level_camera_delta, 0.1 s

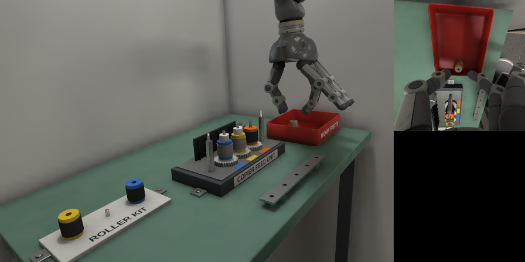R 234 183 741, 3 100 -4, 74 -5 -67, 39, tips 0 -32 176, 30 119 162, 0 30 178, -30 125 157. Camera 276, -3 30 96, 100 9 0

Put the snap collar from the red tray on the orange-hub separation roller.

R500500499500500500495t500504500i500506495m500496500r500500501
